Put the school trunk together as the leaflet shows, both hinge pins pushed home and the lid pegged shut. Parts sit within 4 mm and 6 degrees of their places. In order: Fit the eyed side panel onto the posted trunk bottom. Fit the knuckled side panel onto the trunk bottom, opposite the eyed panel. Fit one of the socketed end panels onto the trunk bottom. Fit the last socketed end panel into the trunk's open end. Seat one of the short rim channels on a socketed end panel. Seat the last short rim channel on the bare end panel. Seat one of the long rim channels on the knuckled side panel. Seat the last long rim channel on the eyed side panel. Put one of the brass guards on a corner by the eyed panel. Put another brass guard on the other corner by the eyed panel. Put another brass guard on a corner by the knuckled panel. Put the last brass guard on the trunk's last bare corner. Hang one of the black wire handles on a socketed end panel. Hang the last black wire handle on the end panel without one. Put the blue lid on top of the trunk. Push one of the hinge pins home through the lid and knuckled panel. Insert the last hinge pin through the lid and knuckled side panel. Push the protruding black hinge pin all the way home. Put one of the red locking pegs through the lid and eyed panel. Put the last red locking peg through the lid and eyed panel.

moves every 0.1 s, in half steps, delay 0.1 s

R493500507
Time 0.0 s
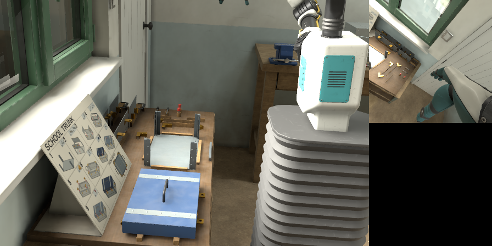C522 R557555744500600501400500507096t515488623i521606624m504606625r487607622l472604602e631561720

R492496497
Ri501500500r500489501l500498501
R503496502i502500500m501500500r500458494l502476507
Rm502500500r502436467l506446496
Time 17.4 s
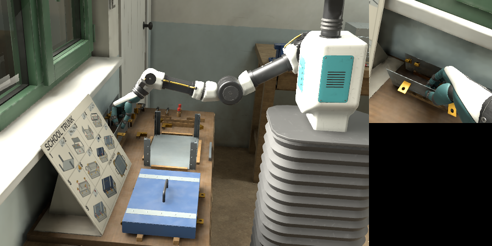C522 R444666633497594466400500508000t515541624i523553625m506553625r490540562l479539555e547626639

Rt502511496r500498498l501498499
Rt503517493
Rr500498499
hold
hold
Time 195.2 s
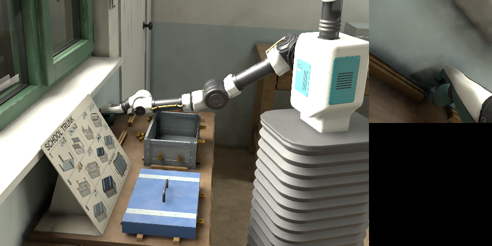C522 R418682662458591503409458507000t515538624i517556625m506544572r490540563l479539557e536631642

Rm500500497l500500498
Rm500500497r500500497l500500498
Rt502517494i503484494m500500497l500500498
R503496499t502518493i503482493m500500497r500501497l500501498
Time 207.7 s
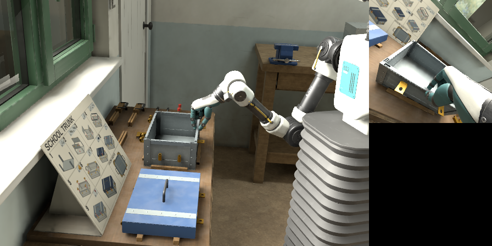C522 R519659622489599502401489511000t515538624i516556625m506545563r490538559l479539554e612661624

hold
Rt502512496i502487495l500499501
R503496499t501504499i501496499l500499500
R503494499t500499500i500501500l500501500
Rt500497500i500503500l500501500
R501494498t500495500i499505500m500500501
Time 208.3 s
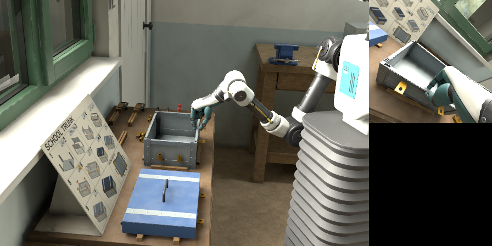C522 R519659622489599502401489511000t515536624i516557626m506545563r490538559l478539554e612661624

R501492498t500494500i499507500m500501503r500500502l501500502
R503480499i499505500m500499507r500501505l500500503
R504466498m500499504
R503460499m500499506l500500503
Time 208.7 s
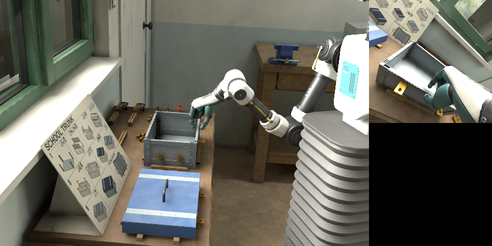C522 R519657622489599502401489511009t515530624i515564625m506545568r490538562l478539556e611660624

R501466498m500499505
R501480498m500499504r500501501
R502488497m500500502r500501501l501500502
Rm500500501r500501501
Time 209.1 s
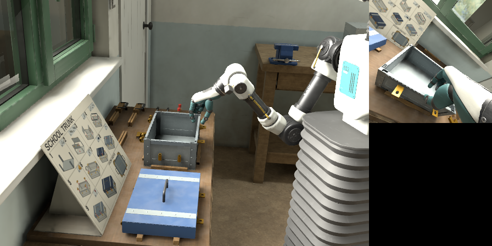C522 R519652622489599502401488511009t515530624i515564625m507543573r490539564l478539558e608659623

R503494499r500501501
Rr500501501
hold
hold
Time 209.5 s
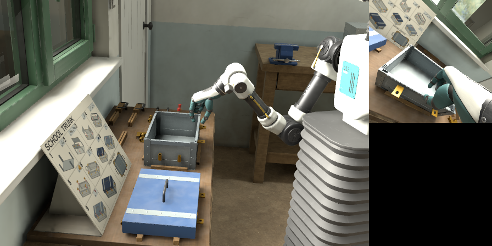C522 R519652622489599502401489511009t515530624i515564625m507543574r490540566l479539560e607659623

R500498504502490501500t500497500i500503500
R497498512504478500500
R492498521506468499500
R490498524507464497500
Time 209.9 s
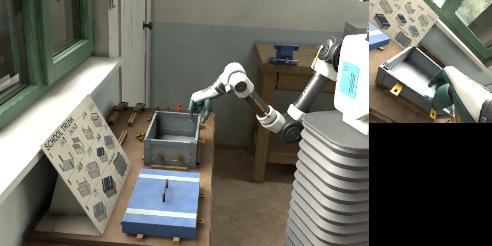C522 R518652624488599502401488502013t515527624i515566625m507543574r490540566l479539560e607659627

R489498526507460497500
R491498525507460497500
R491496525506460499500
R493496526506460499500
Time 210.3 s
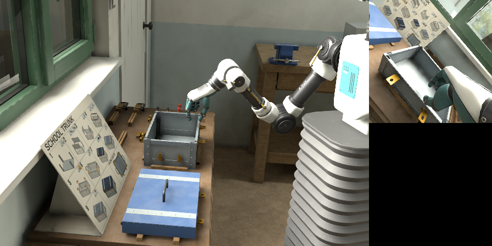C522 R516652629490599504403491476013t515527624i515567625m507543574r490540566l479539560e604656645

R493496526506460499500
R493496526504458498500
R495496527504458498500
R495494530504458498500
